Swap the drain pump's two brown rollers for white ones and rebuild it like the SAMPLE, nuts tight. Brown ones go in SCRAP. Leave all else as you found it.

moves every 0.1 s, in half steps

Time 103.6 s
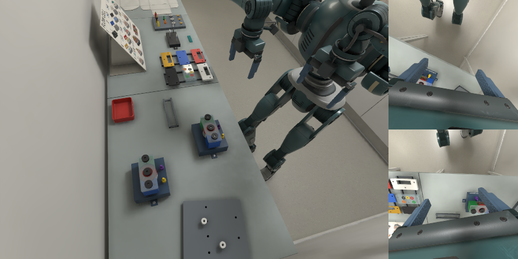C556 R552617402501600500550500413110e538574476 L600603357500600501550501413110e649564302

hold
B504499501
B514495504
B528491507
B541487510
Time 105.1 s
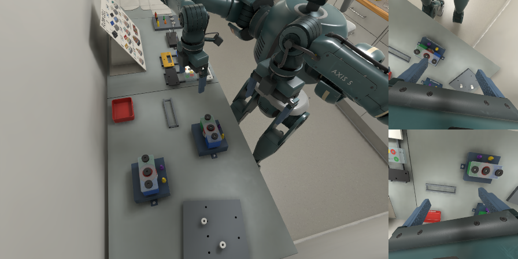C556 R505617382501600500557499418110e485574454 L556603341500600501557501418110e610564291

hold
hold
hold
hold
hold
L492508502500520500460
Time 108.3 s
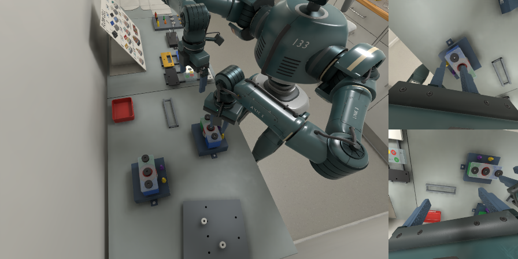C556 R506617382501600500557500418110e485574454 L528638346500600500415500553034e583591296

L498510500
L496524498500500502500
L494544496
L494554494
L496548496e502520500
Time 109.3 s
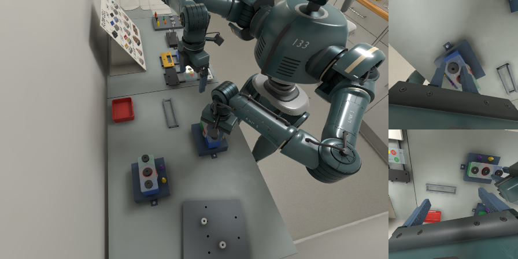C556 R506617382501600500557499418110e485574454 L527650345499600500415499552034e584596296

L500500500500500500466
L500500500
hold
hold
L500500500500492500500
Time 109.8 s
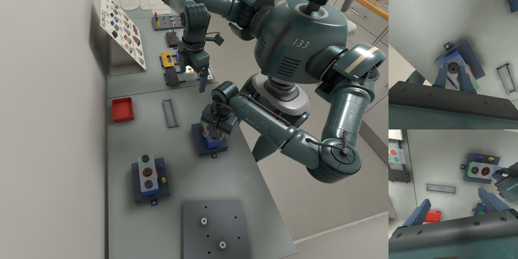C556 R506617382501600500557500418110e485574454 L527650345499600500415499552024e584596296

L500500500500454500500
L500500500500414500500
L500500500500394500500
L500500500500390500500e500500500
L500500500502390500500
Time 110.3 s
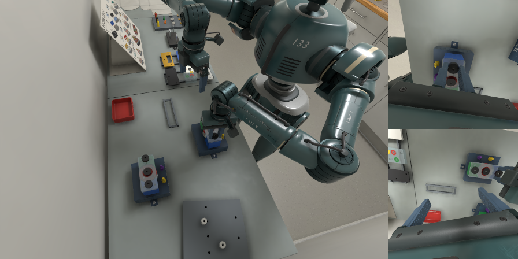C556 R506617382501600500557499418110e485574454 L527650345500600500403500475024e583597296

L500500500500398500500
L500500500500434500500
L500500500500474500500
hold
hold
L500500500500500500510
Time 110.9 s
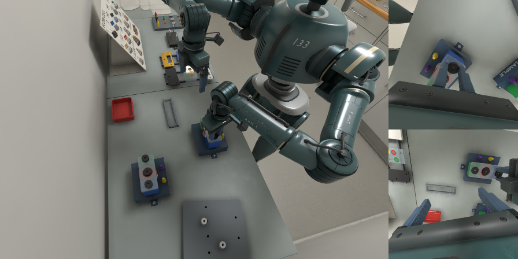C556 R506617382501600500557500418110e485574454 L527650345500600500420500439024e583598296

hold
hold
hold
L504500498
L520500491500502500500
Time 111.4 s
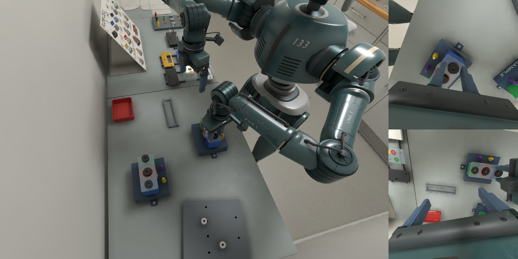C556 R506617382501600500557499418110e485574454 L527650345500600500420500439034e584598296

L538500485500504500500
L546498497500506500500
L547500522502508498500
L525500545502508500500e490498506
L496500550500508500500e469492515
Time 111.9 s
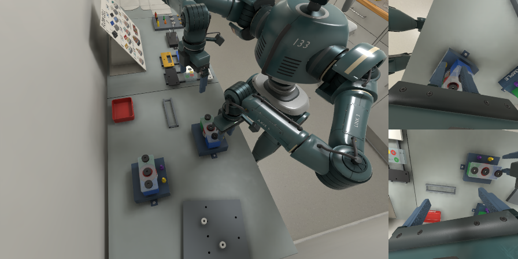C556 R506617382500600500557500418110e485574454 L536650346500600499418500443034e589598293

L472500547502508500500e457498525
L461500535502506500500
L456500509502506502500
L455502481500506502500
L475502461500506500500
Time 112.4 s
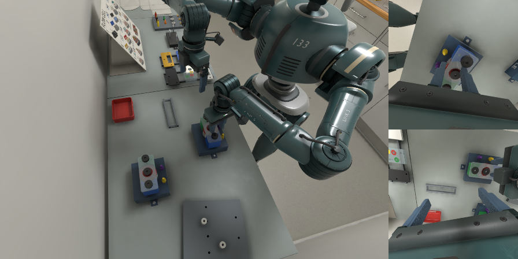C556 R506617382501600500557499418110e485574454 L528650352500600501415500448034e580598298

L502502452498506500500
L524502447498504500500
L539502459500506498500
L546500487500506498500
L550500516500506498500
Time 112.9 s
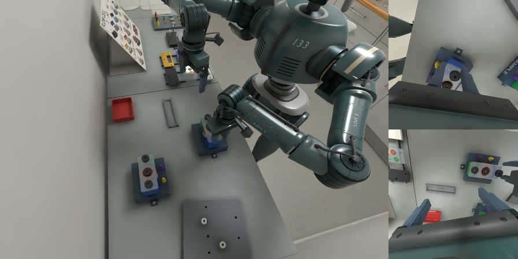C556 R506617382501600500557500418110e485574454 L532650342499600500412499452034e589598293

L531500541500508498500
L504500550500508498500
L478502551502508500500
L465502539502506500500e459498525
L458502513502506502500e469492519
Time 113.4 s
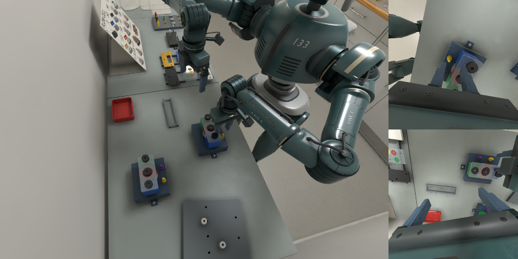C556 R506617382500600500557500418110e485574454 L533650353500600500410500457034e583598297

L454502487500506502500e484492509
L473502465500506500500e506502496
L496500452500506500500e525502485
L520500447498506500500e537498477
L533500457498506500500e541496475
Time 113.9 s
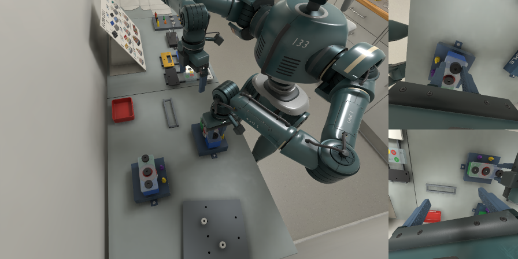C556 R506617382501600500557499418110e485574454 L528650345499600501407499463035e585597295

L543500481500506498500
L552500508500506498500
L537500535500508498500
L510500548500508498500
L486500556502508498500
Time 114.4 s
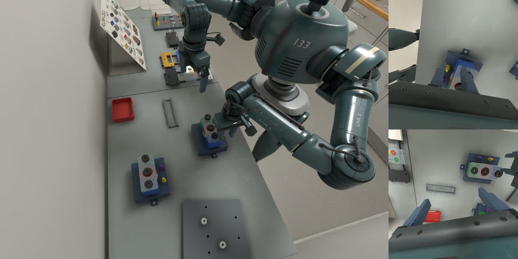C556 R506617382500600500557500418110e485574454 L537650346500600499405500467033e589597293

L471500545502506500500
L459502521502506502500
L452502492500506502500
L469502469500506500500
L487500458500506500500
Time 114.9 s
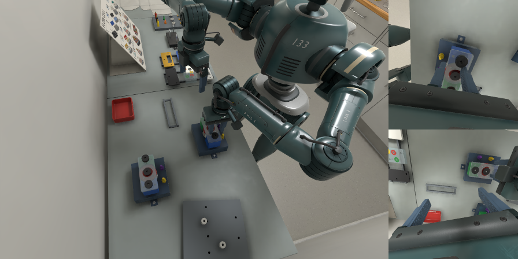C556 R505617382501600500557499418110e485574454 L528650350500600500404500473034e582598297

L497500464
L497500484
L494500498
hold
hold
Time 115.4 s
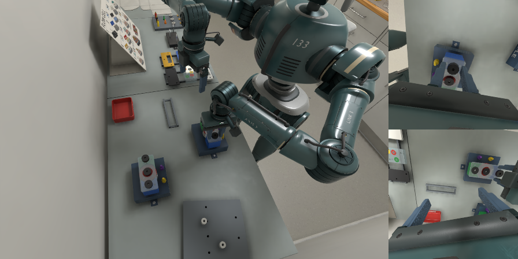C556 R506617382501600500557499418110e485574454 L527650345500600500403500474034e584598296

hold
hold
L500500500500500500466
hold
L500500500
hold
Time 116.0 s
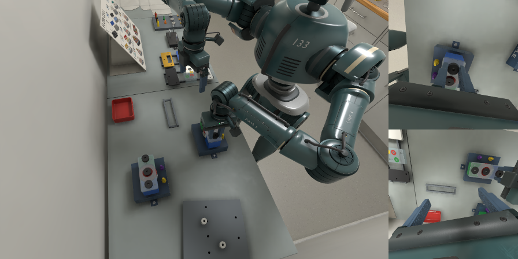C556 R506617382501600500557500418110e485574454 L527650345500600500403500474024e584598296

L500498500
L500490500
L500482500
L500486500
L500496500500502500500
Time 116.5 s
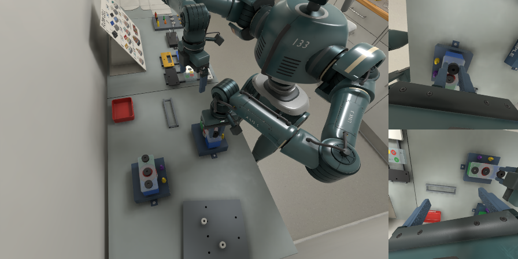C556 R506617382501600500557499418110e485574454 L527648345500600500403500474024e584596296

L500500500
hold
R500502500500504500460 L500498500
R504508496500524500460 L500486500
R510514490500548502460 L498472498
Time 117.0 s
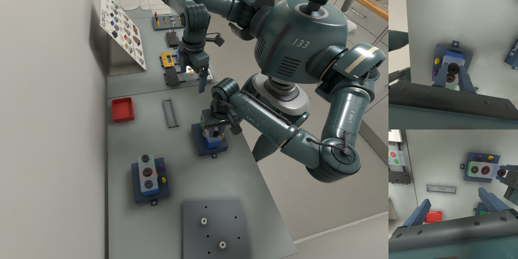C556 R506618382501600500551499414110e485574454 L527647345500600500403500475024e583596296

R514520486500568502500 L492464486
R515524484500578500500 L485468467
R515524482500582500500e503494484 L472488441e510486492
R515524484500584500460e503494484 L462512423
R517524485498584500460e503494484 L459532413
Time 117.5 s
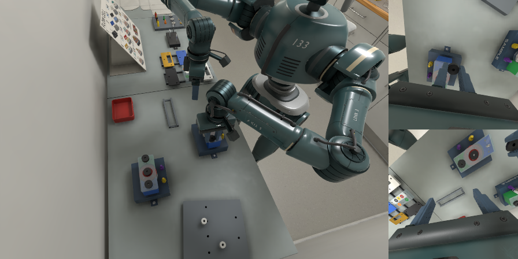C556 R510624378500600500484500401083e486573449 L521642334500600501403500475024e585593295

R517526485498584500460e503496482 L459542413
R515524484500584500460e505494478 L461550417
R517524483500582500500 L461554419
R517524485498582500500 L461556419
R517524485498584500500 L461556421
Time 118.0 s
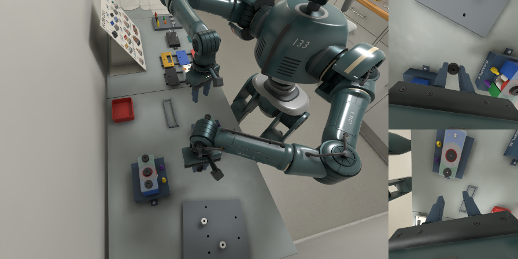C556 R514630374500600500421500439038e487572444 L511655312500600501403500475024e584598296

R515524484500584500500 L464562429
R515524484500584500500 L470566443
R515526484500584500500e507494478 L483566467
R517524485498584500500 L494560490
R517526485498582502500 L500544500
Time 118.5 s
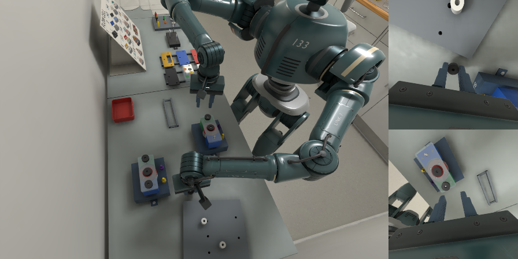C556 R518637370500600500401500511034e488572438 L505671300500600501403500475024e579606300

R517530485500578502500 L500528502
R510536490500556500500
R506536494500532500500 L500504502
R502524498
R500508498500504500500
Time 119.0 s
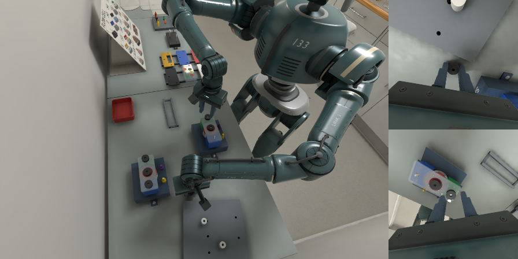C556 R521645367500600500414500551034e489574434 L505674300499600500403499475024e579608301

hold
hold
L500504502500500500510
L500504502500500500508
hold
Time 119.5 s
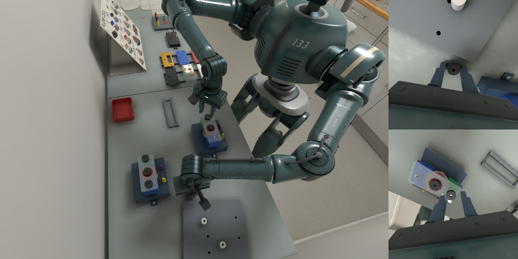C556 R521645367500600500414500552034e489574434 L505675300499600500403500475034e579608301

hold
R504504500498500500500 L500492500
R512512500498502500500 L500476500
R514522500498502500500 L500464500
R508530500 L500460500e500474494
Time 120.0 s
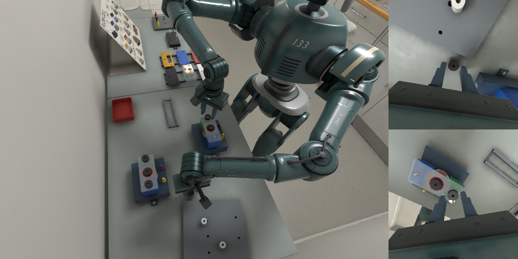C556 R523648367500600499415500552034e489575433 L505669300499600500403499475032e580606300

R502526500 L500468498
R500514500
R500504500
L500500500
hold
R500500500500500500466
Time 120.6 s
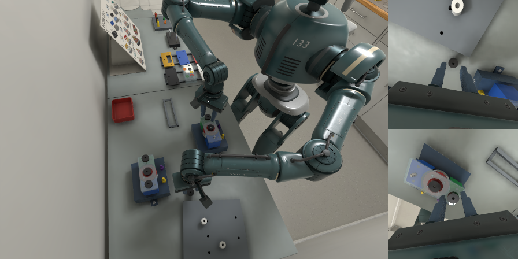C556 R523651367500600499415500552034e488577432 L505666300499600500403499475032e580603299

hold
hold
hold
R500500498500476500500
R500498498502434500500
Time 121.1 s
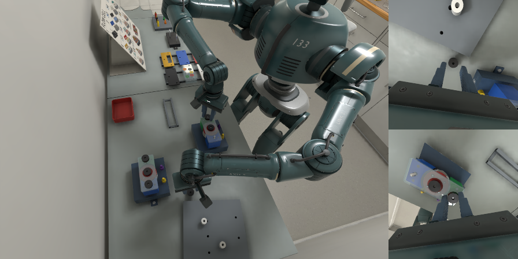C556 R523651367500600499412500547024e488577433 L505666300499600500403499475032e580603299

R500498498502402500500
R500498498502390500500e500504498
R500498498502388500500 L500500500
R500498498502388502500
R500498498500412502500
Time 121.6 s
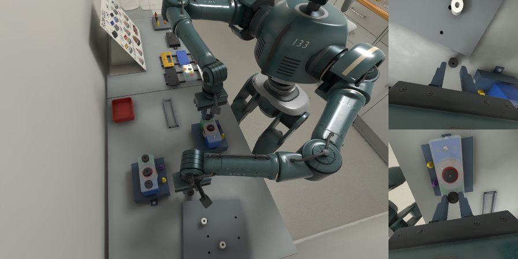C556 R523651367500600500410500457024e488579433 L505666300499600500403499475032e580603299

R502498498500454500500
hold
hold
hold
R502498498500500500510
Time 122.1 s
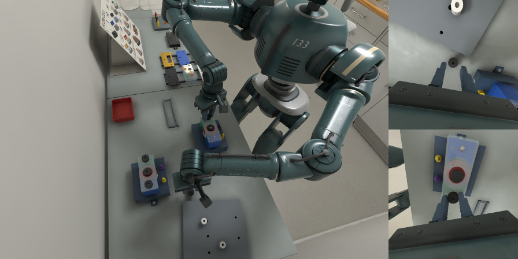C556 R523651367500600500420500440024e488580433 L505666300499600500403499475032e580603299

hold
R500500500
hold
R510500494500502500500
R531500485500504500500
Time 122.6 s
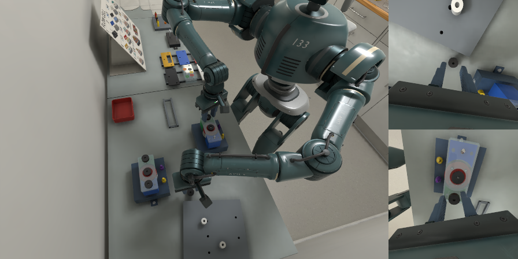C556 R524651366500600500420500440034e488580432 L505666300499600500403499475032e580603299

R544500489500506500500
R548500508500506500500
R537500533502506500500
R511500544500506500500
R485500546500506500500e487490544
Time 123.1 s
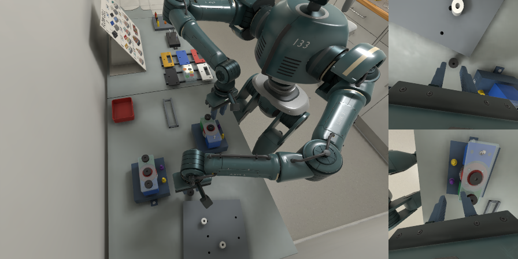C556 R532651371500600499417500444034e489579430 L505666300499600500403499475032e580603299

R465500541500508500500
R457500523502508500500
R450502496502508502500
R459502469500508502500
R485502454498506500500
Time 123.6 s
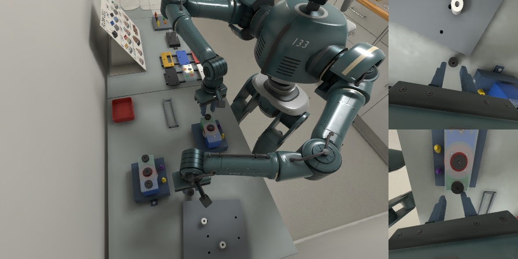C556 R522651372500600500413500450034e487578437 L505666300499600500403499475032e580603300

R514500446498504500500
R534500453500504500500
R541500473500506500500
R548500500498506498500
R543502525500506498500
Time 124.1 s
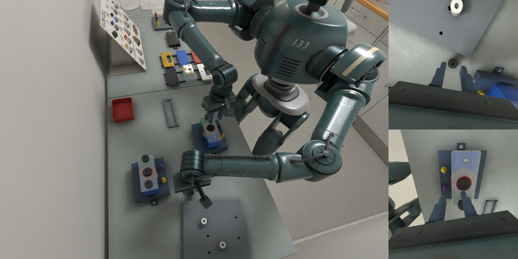C556 R531651365500600499411499454034e490579427 L505666299499600500403499475032e580603299

R519502545500506498500
R490502550502506498500
R470502547502508500500
R461502527502508500500
R452502502500508502500e493498526
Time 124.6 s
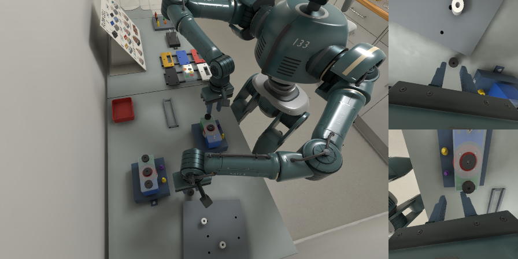C556 R528650375500600500409500459034e487578436 L505666300499600500403499475032e580603299

R457502475500508502500e500496500
R479502457500506500500
R506500446498504500500
R528500447498504500500
R537500467500506500500
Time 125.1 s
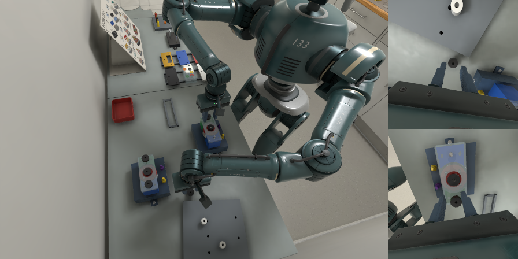C556 R525651364499600499406499465035e489578430 L505666300499600500403500475032e580603299

R548500492500506498500
R545500519500506498500
R525502541500506498500
R498500550502506498500
R476502551502508500500
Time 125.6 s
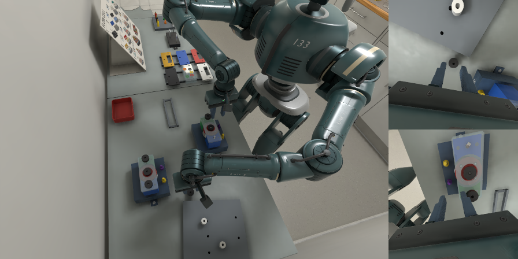C556 R532650371501600499405500469034e489578430 L505666300499600500403499475032e580603299

R465502533500508500500
R452502508500508502500
R455502481500508502500
R475502461502506500500
R493500458500504500500
